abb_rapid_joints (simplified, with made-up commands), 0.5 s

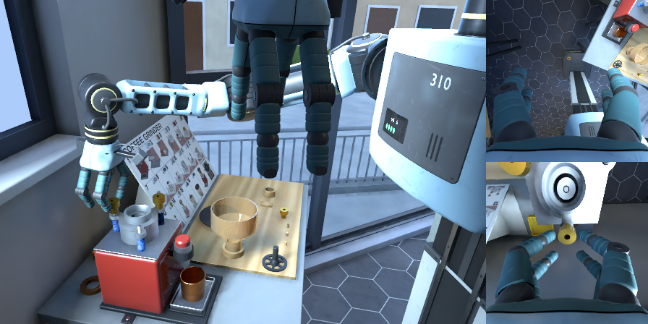R joints 66 23 -52 57 -129 96 135, 626 -229 229, 9 -4 -99, 37 93 0, 31, tips 18 -24 131, 19 24 131, -19 23 131, -19 -23 131. L joints 142 43 -109 107 -50 97 -29, 383 152 506, 0 0 -100, 0 -100 0, 112, tips 19 66 131, 19 -66 131, -19 -66 131, -19 66 131. Torso joints 785. Base. Camera 460 435 605, -17 -89 -42, -98 17 3
T_ROB_R: MoveAbsJ [66.1,22.6,-51.7,57.1,-128.8,95.7,135.3], v10, fine, tool0;
T_ROB_R: g_MoveTo 31.0;
T_ROB_R: Set_thumb [18.2,-23.7,131.0];
T_ROB_R: Set_index [18.6,23.6,131.0];
T_ROB_R: Set_middle [-18.6,23.1,131.0];
T_ROB_R: Set_ring [-18.6,-23.0,130.9];
T_ROB_L: MoveAbsJ [142.1,42.7,-108.8,106.9,-49.5,97.2,-29.5], v10, fine, tool0;
T_ROB_L: g_MoveTo 111.7;
T_ROB_L: Set_thumb [18.6,66.1,131.0];
T_ROB_L: Set_index [18.6,-66.1,131.1];
T_ROB_L: Set_middle [-18.6,-66.1,131.1];
T_ROB_L: Set_ring [-18.6,66.1,131.0];
Set_torso [785.0];
Set_base [0.0,0.0,0.0];

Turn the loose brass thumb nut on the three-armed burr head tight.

T_ROB_R: MoveAbsJ [68.9,24.5,-57.2,56.4,-116.6,92.3,63.7], v50, fine, tool0;
T_ROB_R: g_MoveTo 30.8;
T_ROB_R: Set_thumb [18.1,-24.0,131.0];
T_ROB_R: Set_index [18.6,23.3,131.0];
T_ROB_R: Set_middle [-18.6,23.0,131.0];
T_ROB_R: Set_ring [-18.6,-23.4,130.9];
Set_base [-0.1,0.0,0.0];
